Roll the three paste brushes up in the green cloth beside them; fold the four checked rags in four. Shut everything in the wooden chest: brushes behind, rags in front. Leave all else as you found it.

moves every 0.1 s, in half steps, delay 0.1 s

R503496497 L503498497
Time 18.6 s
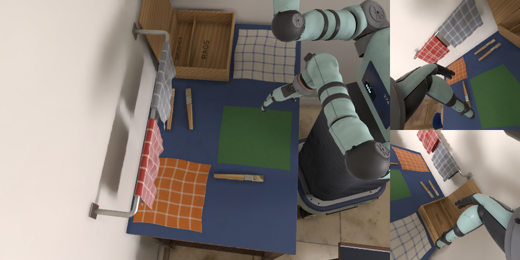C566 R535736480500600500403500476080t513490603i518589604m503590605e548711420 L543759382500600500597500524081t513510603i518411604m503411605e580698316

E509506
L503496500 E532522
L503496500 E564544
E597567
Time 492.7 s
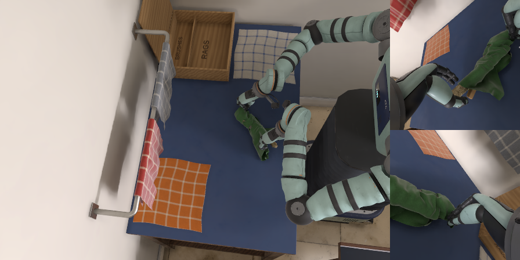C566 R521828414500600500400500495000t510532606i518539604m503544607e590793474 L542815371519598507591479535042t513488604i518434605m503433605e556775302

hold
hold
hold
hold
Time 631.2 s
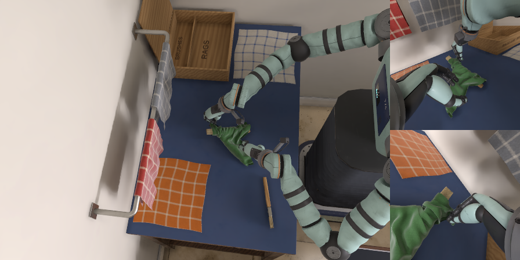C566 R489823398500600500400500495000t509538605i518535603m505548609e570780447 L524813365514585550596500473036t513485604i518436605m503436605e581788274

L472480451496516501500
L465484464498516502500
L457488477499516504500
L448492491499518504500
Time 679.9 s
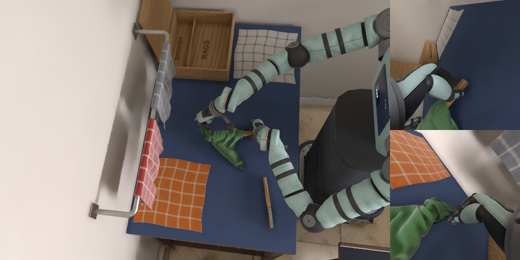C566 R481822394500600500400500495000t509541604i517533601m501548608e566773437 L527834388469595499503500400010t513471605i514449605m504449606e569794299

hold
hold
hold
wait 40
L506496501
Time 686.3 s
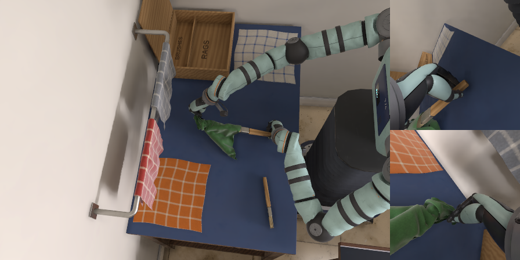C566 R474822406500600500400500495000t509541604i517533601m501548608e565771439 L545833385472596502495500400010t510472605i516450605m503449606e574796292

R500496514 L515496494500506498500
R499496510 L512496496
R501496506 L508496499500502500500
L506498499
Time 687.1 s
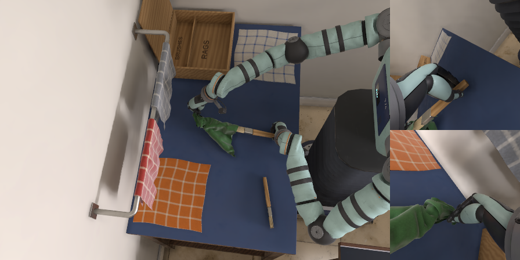C566 R473822408500600500400500495000t509541604i517533601m501548608e565770439 L548833384473596503492500400010t511472605i516450605m503449606e574795290

hold
R506494503
hold
hold
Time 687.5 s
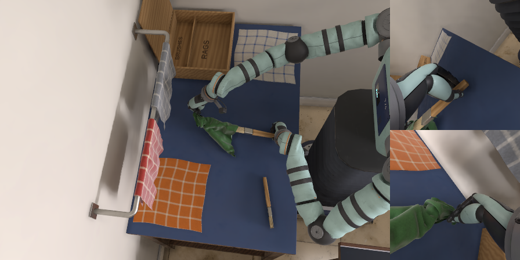C566 R474822409500600500400500495000t509541604i517533601m501548608e565770440 L548833384473596503492500400010t511472605i516450605m503449606e574795290

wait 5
Lt506469485
hold
hold
hold
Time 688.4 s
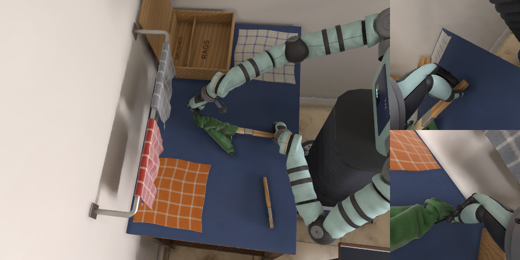C566 R474822408500600500400500495000t509541604i517533601m501548608e565770440 L548833384473596503492500400010t512472605i516450605m503449606e574795290

hold
hold
hold
hold
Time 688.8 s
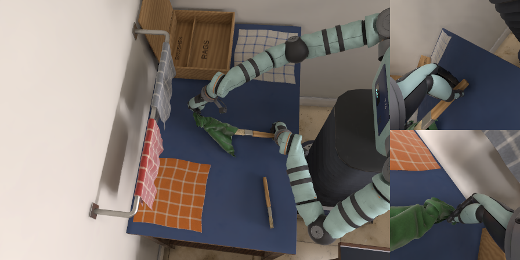C566 R474822408500600500400500495000t509541604i517533601m501548608e565770440 L548833384473596503492500400010t513472605i516450605m503450606e574795290

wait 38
L504496499
L508494497500498500500
L511494493500494500500e512508496
L515494490500492500500
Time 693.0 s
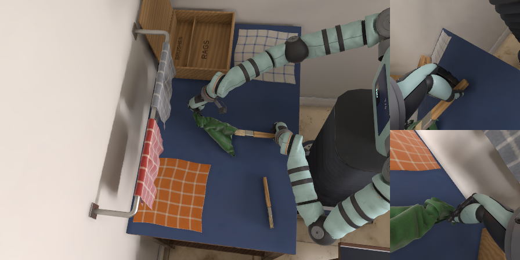C566 R474822409500600500400500495000t509541604i517533601m501548608e565770440 L549832383473596502494500400010t513472605i516450605m503450606e576796289

L515492488500490502500
L510492485498488502500
L504494483498482500500
L500494482500478500500
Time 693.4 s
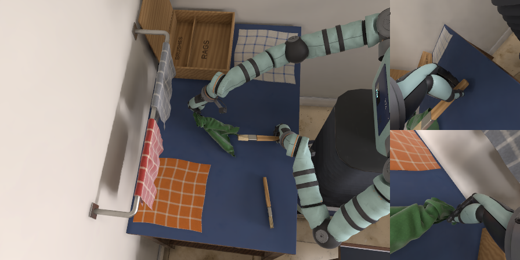C566 R474822408500600500400500495000t509541604i517533601m501548608e565770440 L551831380472596499504500400010t513472605i516450605m503450606e579797287

L495492480500476500500
L491492479500476500500
L491492479500476500500
L491494479500474500500
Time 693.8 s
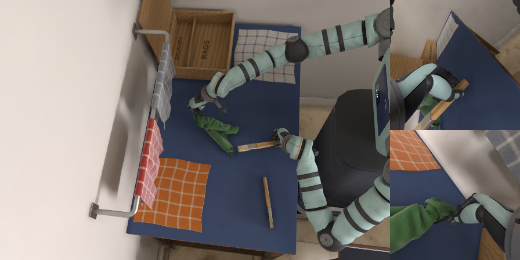C566 R474822408500600500400500495000t509541604i517533601m501548608e565770440 L549830375474596494522500403010t513472605i516450605m503450606e583799285

L491494479498474502500
L491492481498476502500
L491492481500476500500
L491494479500474500500
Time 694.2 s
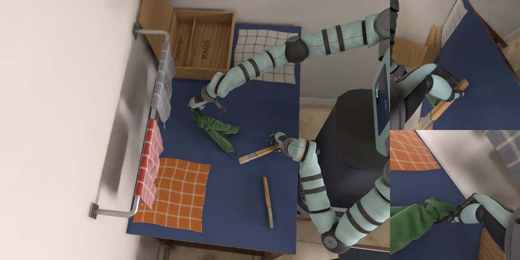C566 R474822408500600500400500495000t509541604i517533601m501548608e565770440 L546829370475596489541500409010t513472605i516450605m503450606e586801284

L489494477500474500500
L487494475502476500500
L485496476502476498500
L487496475500474498500
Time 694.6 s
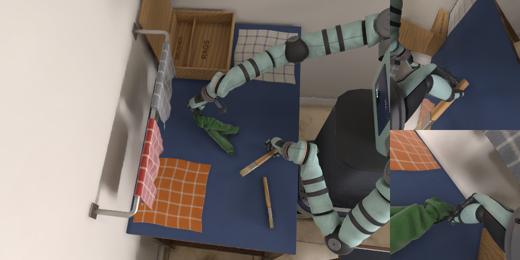C566 R474822408500600500400500495000t509541604i517533601m501548608e565770440 L543829364479597486558501418010t513472605i516450605m503450606e589802283

L487496475500474500500
L485496476502474500500
L485496474502474498500
L485496474500476498500
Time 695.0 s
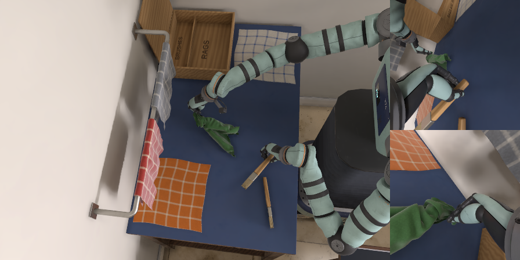C566 R474822408500600500400500495000t509541604i517533601m501548608e565770440 L540829358484597483573501432010t513472605i516450605m503450606e591803283

L485496476500476500500
L485496476502476500500
L487496474502474498500
L487498475502474498500
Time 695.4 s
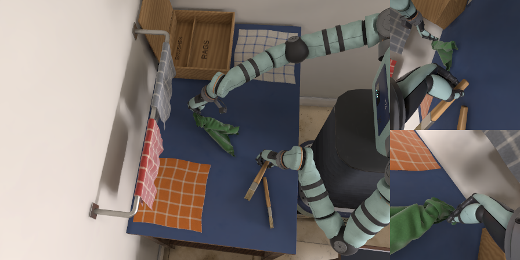C566 R474822408500600500400500495000t509541604i517533601m501548608e565770440 L536829352488598482585500447010t513472605i516450605m503450606e593805283

L487500477504476498500
L487502477506476497500
L489504479508476499500
L489504479508478499500
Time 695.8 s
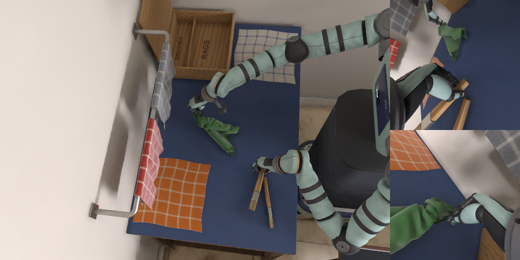C566 R474822408500600500400500495000t509541604i517533601m501548608e565770440 L533830347494599485593500463010t513472605i516450605m503450606e595806284

L489504479508478497500
L491504479510478497500
L491506481510478499500
L492506483508480499500
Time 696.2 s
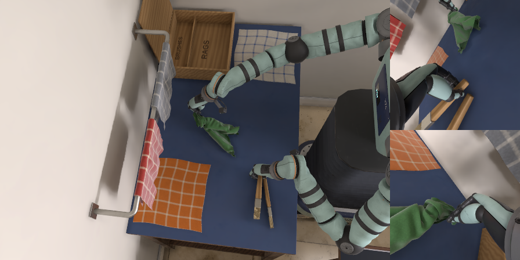C566 R474822408500600500400500495000t509541604i517533601m501548608e565770440 L531832342498600492598500480010t513472605i516450605m503450606e598808284

L494502487504484499500
L497500492502490500500
hold
hold
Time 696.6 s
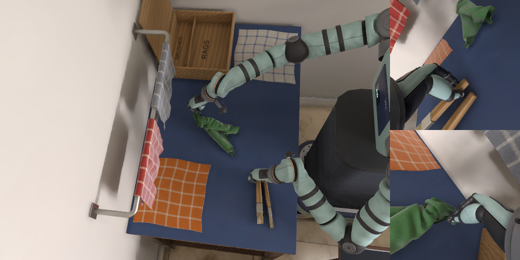C566 R474822408500600500400500495000t509541604i517533601m501548608e565770440 L530833340499600495599500488010t513472605i516450605m503450606e599808284

L502496502500500500500
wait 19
Lt503469485m501510495
hold
hold
hold
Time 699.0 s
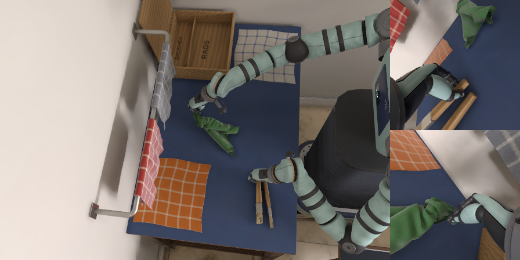C566 R474822408500600500400500495000t509541604i517533601m501548608e565770440 L530833340499600495599500488010t513472605i516450605m505450606e599808284

hold
Lm500509496
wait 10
L502498500502500500500
L502500500
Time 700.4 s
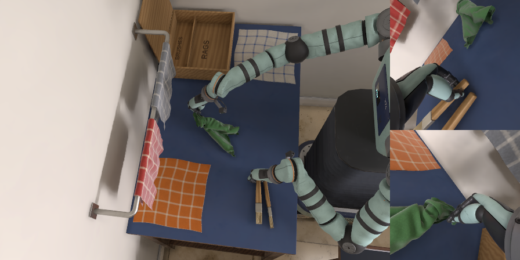C566 R474822408500600500400500495000t509541604i517533601m501548608e565770440 L530833340499600495599500488010t513472605i516450605m505450606e599808284

L502502502504500499500
L502504502508498499500
L502506500508498499500
L502506498508500499500
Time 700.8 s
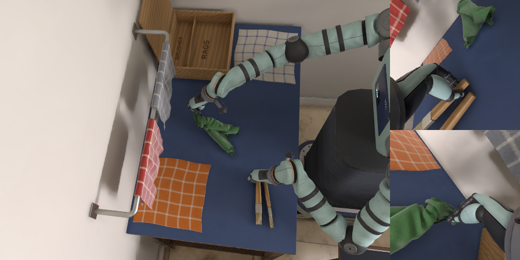C566 R474822408500600500400500495000t509541604i517533601m501548608e565770440 L530834340500600500599500489010t513472605i516450605m505450606e601808283

L502506500508500499500
L502504500508498501500
L502502500506498501500
L502500500504500499500
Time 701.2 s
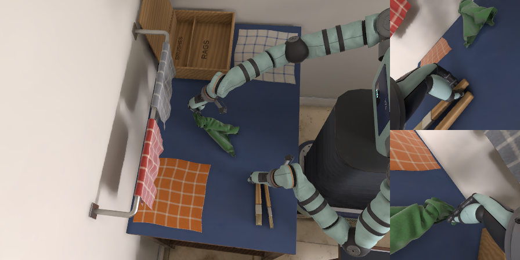C566 R474822408500600500400500495000t509541604i517533601m501548608e565770440 L530836340500600506599500489010t513472605i516450605m505450606e603808282

hold
L502498502
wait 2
Lt502478492i500514495m500506498
Lt500495498i500503499m500502499
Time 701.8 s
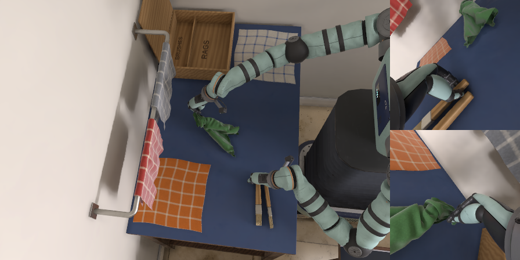C566 R474822408500600500400500495000t509541604i517533601m501548608e565770440 L530836340501600507599500489010t513472605i516450605m505450606e603808282

Lt500501500i500499500m500499500
Lt500501500i500499500m500498500
Lt500501500i500498500m500498500
Lt500501500i500497500m500497500
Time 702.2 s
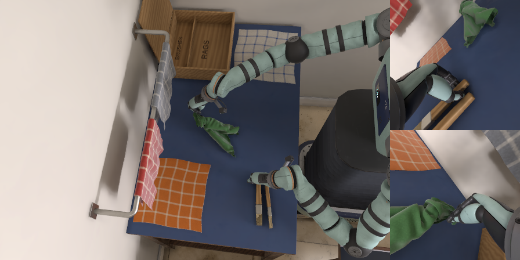C566 R474822408500600500400500495000t509541604i517533601m501548608e565770440 L530836340501600507599500489014t513475605i516448606m505449605e603808282

Lt500506499i500493499m500492500
Lt500508499i501493500m499489500
Lt500506500m499489500
Lt500502500m498492500
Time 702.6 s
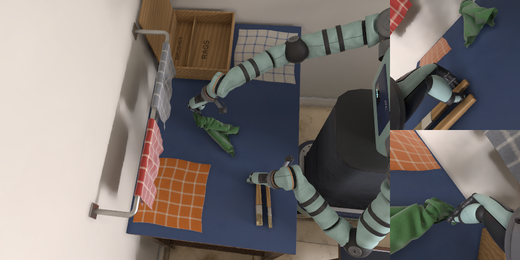C566 R474822408500600500400500495000t509541604i517533601m501548608e565770440 L530836340501600507599500489027t513481604i517442605m504440605e603808282

hold
Lm499499500
hold
Lm500502500
Lm500503500
Lm500503500
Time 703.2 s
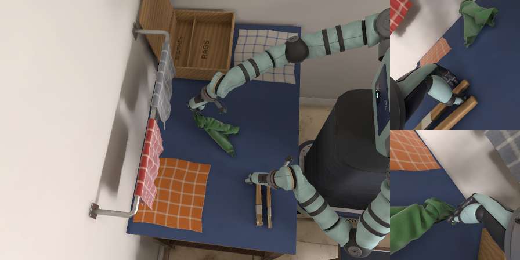C566 R474822408500600500400500495000t509541604i517533601m501548608e565770440 L530836340501600507599500489030t513481605i517440606m503437605e603808282

Lm500503500
hold
hold
L502492502
L502486502
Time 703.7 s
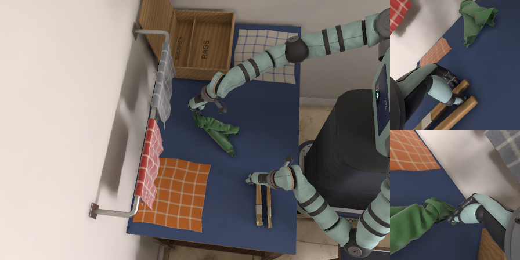C566 R474822408500600500400500495000t509541604i517533601m501548608e565770440 L530836340501600507599500489029t513481605i517440606m503439605e603808282

L502478502m501501500
L502472502
L502470504502498500500
L501470506504496499500
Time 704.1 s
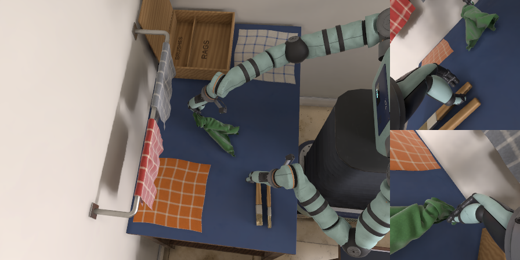C566 R474822408500600500400500495000t509541604i517533601m501548608e565770440 L530831340501600508599500490029t513481605i517440606m504440605e601808282

L500470514510492501500
L501474522514486500500
L499476526518484500500
L500478530520482501500
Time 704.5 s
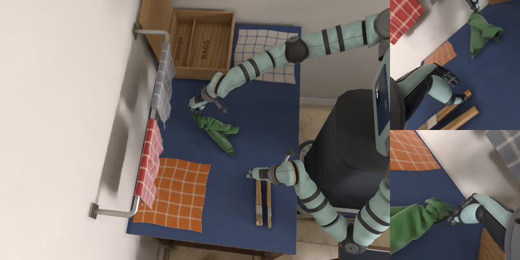C566 R474822408500600500400500495000t509541604i517533601m501548608e565770440 L529826345500598518600500499029t513481605i517440606m504440605e601810286

L500480530520480501500
L500482530522480501500
L499488526523482503500
L497496521523482503500
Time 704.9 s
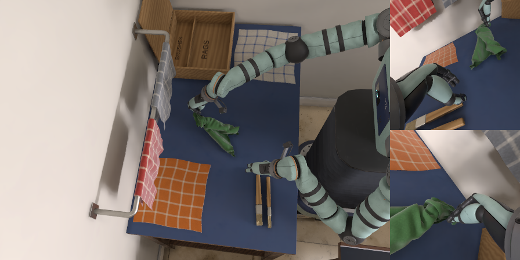C566 R474822408500600500400500495000t509541604i517533601m501548608e565770440 L528822352495594534599501514029t513481605i517440606m504440605e602814293

L496504515523482505500e517510510
L496508513523484507500
L493508511523484507500
L493510511521482505500
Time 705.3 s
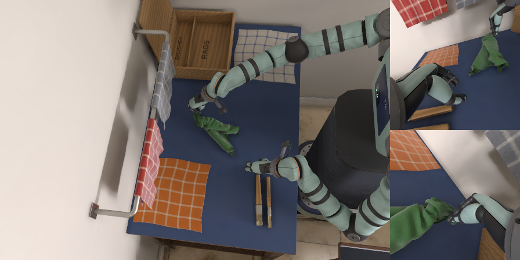C566 R474822408500600500400500495000t509541604i517533601m501548608e565770440 L526824355486586549596501527029t513481605i517440606m504440605e608816295

L495510511521482505500
L497510510519486506500
L497506508515490506500
R504496499 L499502504509492505500
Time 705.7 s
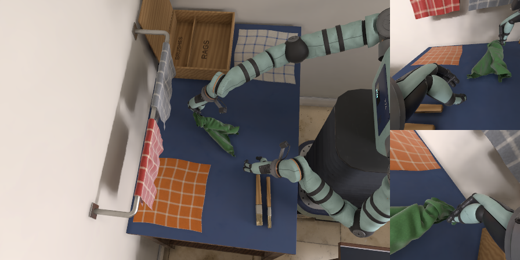C566 R474821409500600500400500495000t509541604i517533601m501548608e565770440 L525826357477578558593500537029t513481605i517440606m504440605e613819298

L501500504504496501500
L502498502
R504496501
hold
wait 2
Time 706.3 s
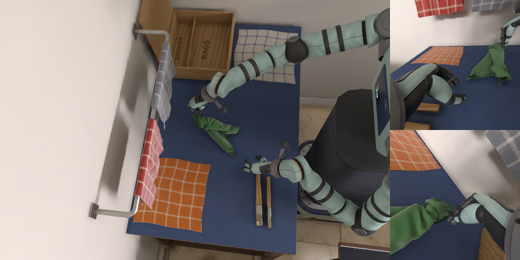C566 R474822408500600500400500495000t509541604i517533601m501548608e565770440 L524827358475577559592500539029t513481605i517440606m504440605e614819299

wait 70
L501496504498504500500t500502500i501497500m500497500
L499492508496510501500t500508500i501492500m500492500
L498488512492518499500t500510500i500490500m500490500
L496486517488524500500
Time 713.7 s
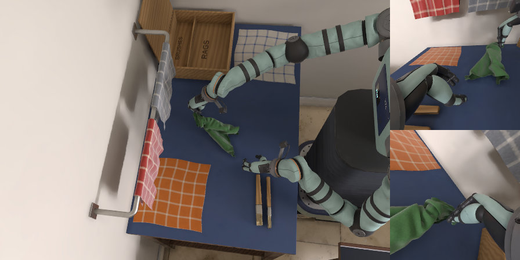C566 R474821408500600500400500495000t509541604i517533601m501548608e565770440 L524826359480579558595501532041t513487605i518434606m504434605e610818298

L494486519484528500500t500505500
L495484521484530500500
L495484523484530500500
L495484523484532498500
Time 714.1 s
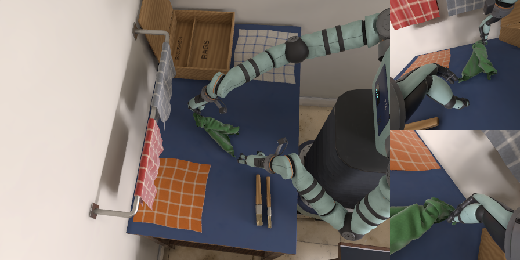C566 R474822408500600500400500495000t509541604i517533601m501548608e565770440 L523824363492586551599503510049t513492605i517430606m504430605e600814295

L495482523486532498500e442468487
L495482521486532500500
L495484523484532500500
L495484523484530500500
